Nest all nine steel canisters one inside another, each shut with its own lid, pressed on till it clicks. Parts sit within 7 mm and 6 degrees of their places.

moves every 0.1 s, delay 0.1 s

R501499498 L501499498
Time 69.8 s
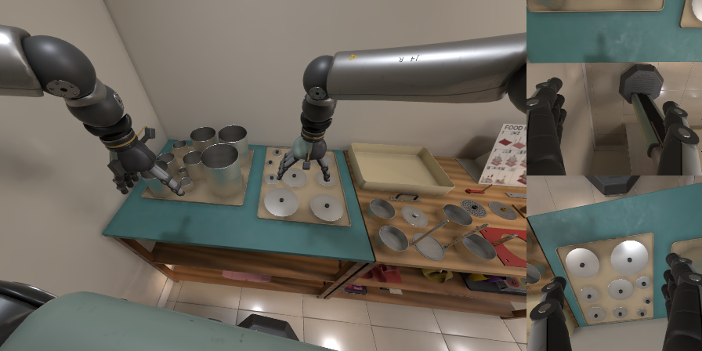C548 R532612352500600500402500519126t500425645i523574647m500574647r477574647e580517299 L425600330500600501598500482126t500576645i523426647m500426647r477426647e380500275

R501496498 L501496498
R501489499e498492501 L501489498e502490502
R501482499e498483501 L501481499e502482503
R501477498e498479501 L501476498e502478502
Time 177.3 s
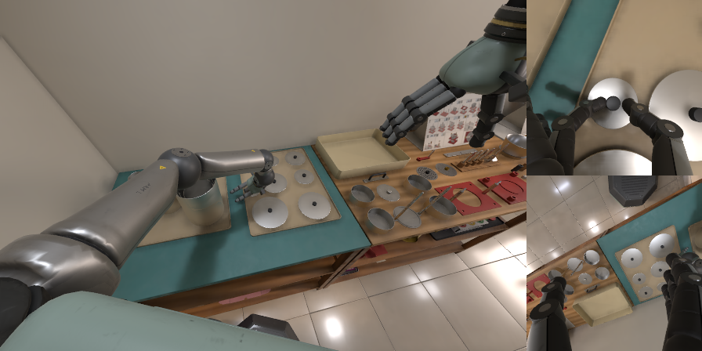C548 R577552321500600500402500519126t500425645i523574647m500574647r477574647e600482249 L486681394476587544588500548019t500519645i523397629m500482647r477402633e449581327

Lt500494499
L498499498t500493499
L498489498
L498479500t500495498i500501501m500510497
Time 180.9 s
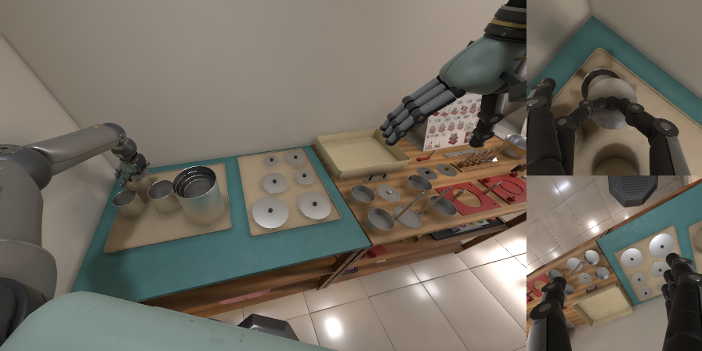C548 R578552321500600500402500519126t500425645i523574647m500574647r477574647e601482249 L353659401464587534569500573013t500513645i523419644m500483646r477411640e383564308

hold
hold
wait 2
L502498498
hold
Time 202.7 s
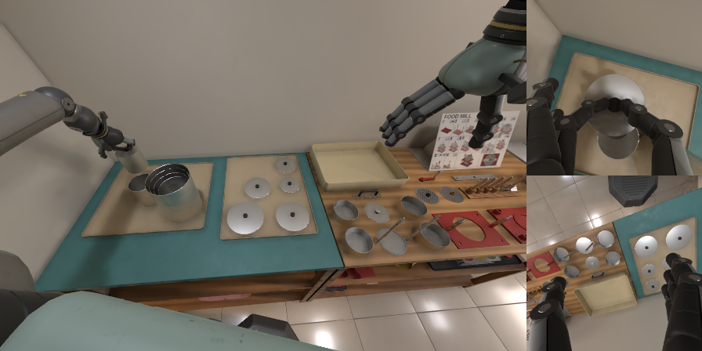C548 R578553321500600500402500519126t500425645i523574647m500574647r477574647e601483248 L354626403484587548596503527012t500516643i523422645m500487646r477422645e371551295

hold
hold
hold
hold
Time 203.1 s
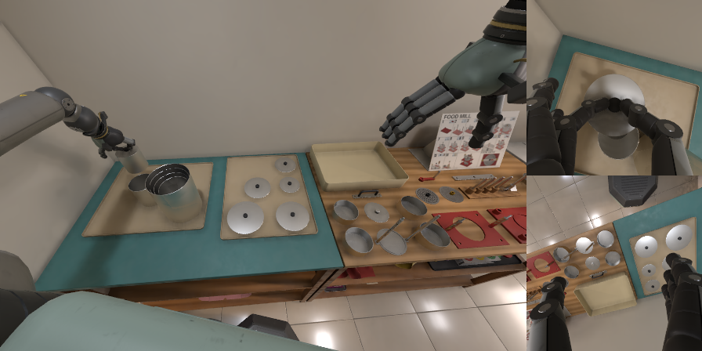C548 R578553321500600500402500519126t500425645i523574647m500574647r477574647e601483249 L354626403484587548596503527012t500516643i523422645m500487646r477422645e371551295

L505497492
L508497484
L512496475
L515496470500501499500
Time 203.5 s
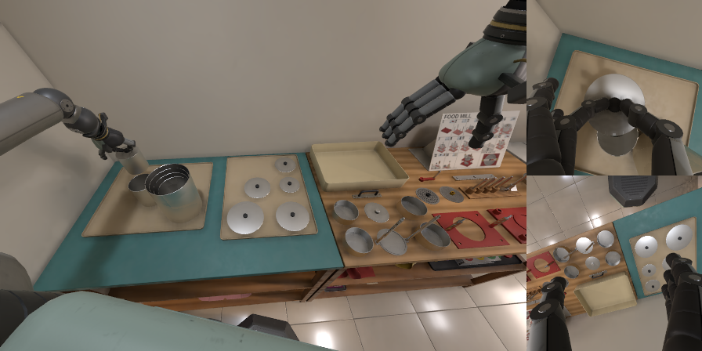C548 R578553321500600500402500519126t500425645i523574647m500574647r477574647e601483248 L356626400484587548596503527012t500516643i523422645m500487646r477422645e369551291

L518497467
L517498468500500500500
L514499475
L511502482
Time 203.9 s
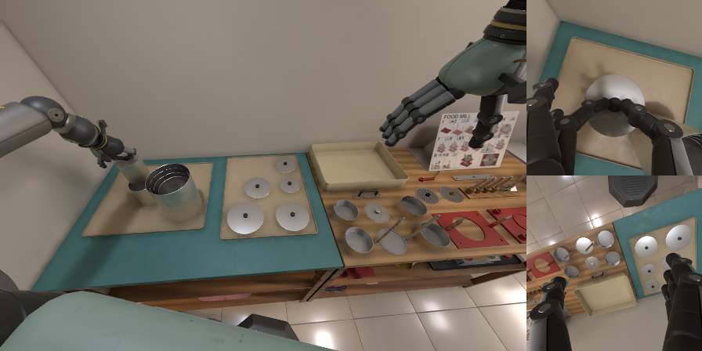C548 R578553321500600500402500519126t500425645i523574647m500574647r477574647e601483249 L363626388485586548596502526012t500516643i523422645m500487646r477422645e363552280

L507509490
L503516495
L501522497
L501528498
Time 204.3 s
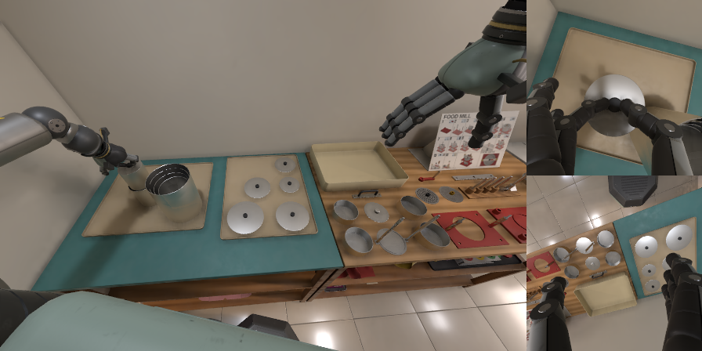C548 R578553321500600500402500519126t500425645i523574647m500574647r477574647e601483249 L365631383485587548596502527012t500516643i523422645m500487646r477422645e361554277

L501534498
L501536498
L501534497
L501528498
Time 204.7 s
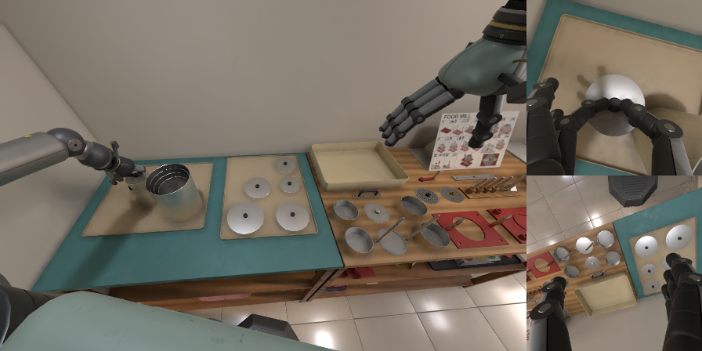C548 R578553321500600500402500519126t500425645i523574647m500574647r477574647e601483249 L365646383485587547596502527012t500516643i523422645m500487646r477422645e362556279

L501519498
L502513498
L502508497
L501506498
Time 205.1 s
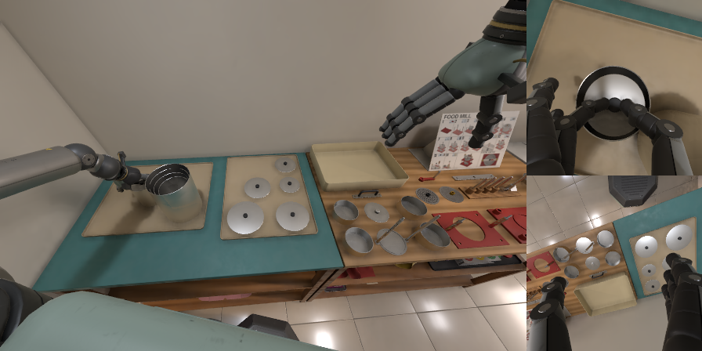C548 R578553321500600500402500519126t500425645i523574647m500574647r477574647e601483249 L365657383485587548596502526012t500516643i523422645m500487646r477422645e364559282

hold
hold
L501500498
hold
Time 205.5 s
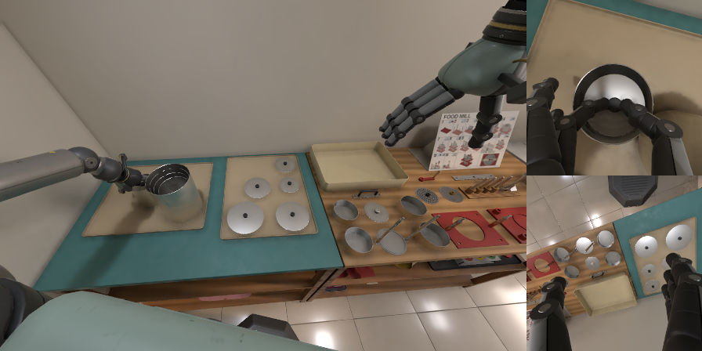C548 R578553321500600500402500519126t500425645i523574647m500574647r477574647e601483249 L365659383485586548596502526012t500516643i523422645m500487646r477422645e364559283

hold
L500497499
L499495500
L499497501
L500499501
L501499499
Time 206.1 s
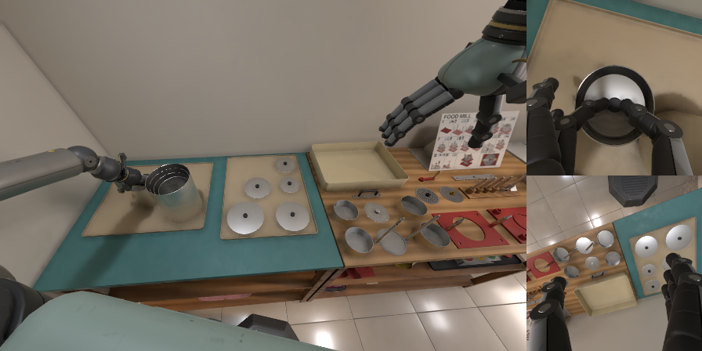C548 R578553321500600500402500519126t500425645i523574647m500574647r477574647e601483249 L365659383485587548596502526012t500516643i523422645m500487646r477422645e364559283

hold
hold
hold
L501500499t500487495m500521491
Lt500500501m500501500
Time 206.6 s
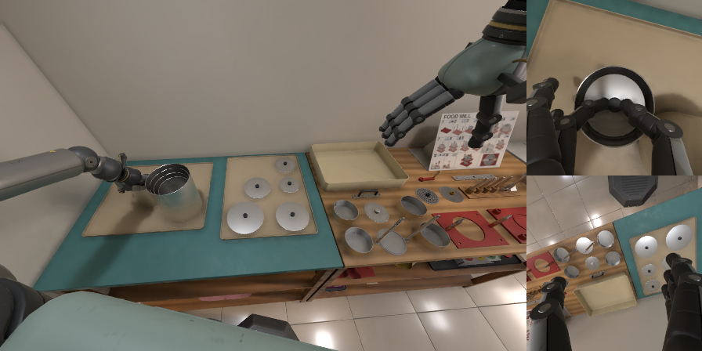C548 R578553321500600500402500519126t500425645i523574647m500574647r477574647e601483249 L365659383485587548596502526012t500516643i523422645m500487646r477422645e364559283

Lt500501500m500499500
hold
Lt500501499
Lt500502500m500500499
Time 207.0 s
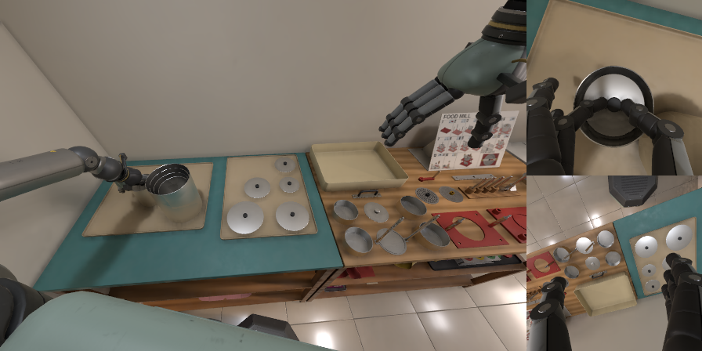C548 R577553321500600500402500519126t500425645i523574647m500574647r477574647e601483249 L365659384485587548596502526016t500517643i523422645m500484646r477422645e364559284

Lt500505500m500497499
Lt500506501
Lt500506501
Lt500506501
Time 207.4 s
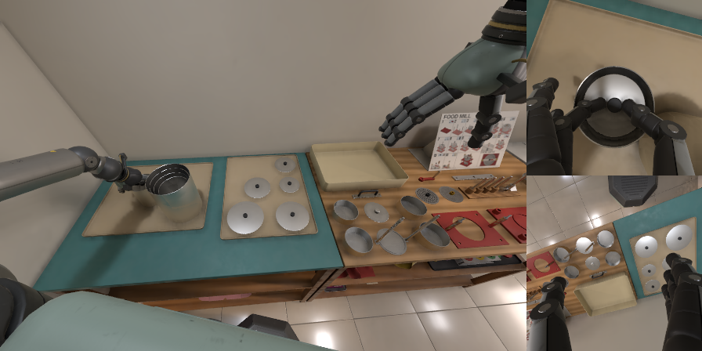C548 R577553321500600500402500519126t500425645i523574647m500574647r477574647e601483249 L364659384485587548596502526021t500520643i523422645m500481645r477422645e364559284

L501496498t500506501
L501489498500501499500
L500483499t500502501i500493497m500498501r500493496
L500483499501501499500t500499501i500486492r500486492
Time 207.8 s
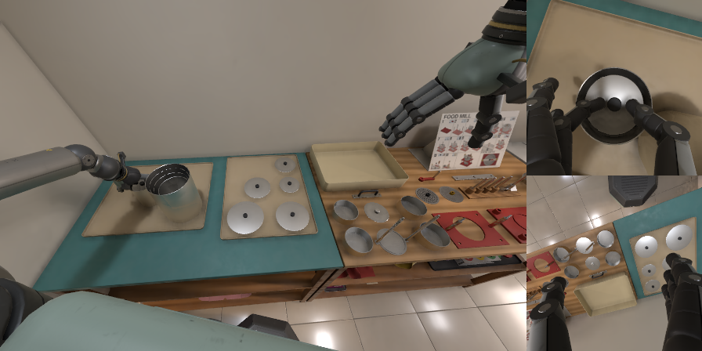C548 R578553321500600500402500519126t500425645i523574647m500574647r477574647e601483249 L364656383486587548597501526026t500525644i523422645m500481645r477422645e364559282

L500488499501500499500i500483490m500497501r500484490
L501494498500500499500i500487491r500487491
Li500489492r500490493
Lt500501500i500492494r500493495
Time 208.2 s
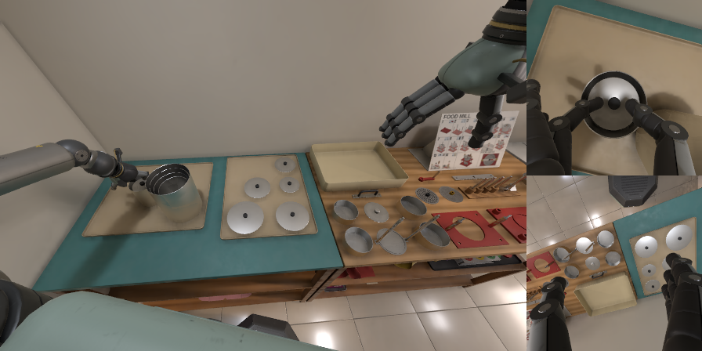C548 R578553321500600500402500519126t500425645i523574647m500574647r477574647e601483249 L364652383488587548597500525028t500524645i523405635m500478646r477405635e363558281

Lt500501500r500495496
Lt500503501i500500499m500497501r500499499
Lt500515505i500507506m500485504r500506505
Lt500529505i500515510m500469504r500516511
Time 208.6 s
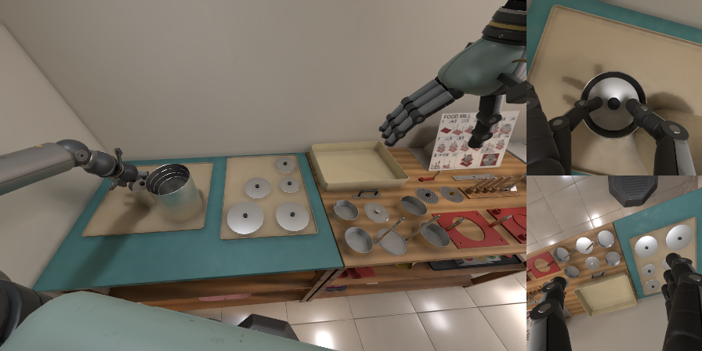C548 R578553321500600500402500519126t500425645i523574647m500574647r477574647e601483249 L365652383488587548597500525032t500525645i523401632m500476647r477400631e363558280

Lt500541501i500520512m500457500r500523514
Lt500537497m500467497r500520511
Li500512506m500478496
Lt500515496i500507503m500490497
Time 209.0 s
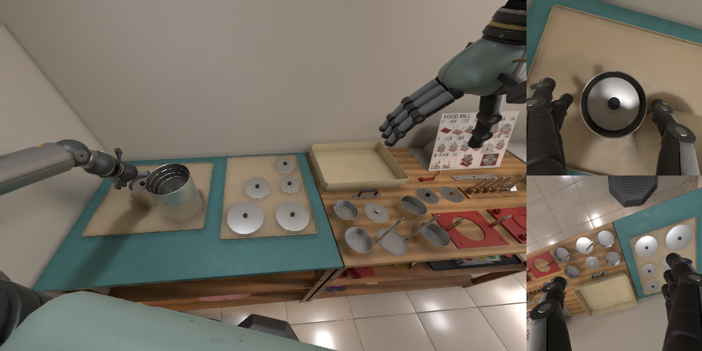C548 R578553321500600500402500519126t500425645i523574647m500574647r477574647e601483249 L364652383488587548597500525114t500565648i523420645m500433649r477423645e363558280

Lt500509497
Lt500505498r500501500
L501490499t500498499i500504500m500503500r500504500
L500475499t500494500i500507500m500506500r500507500
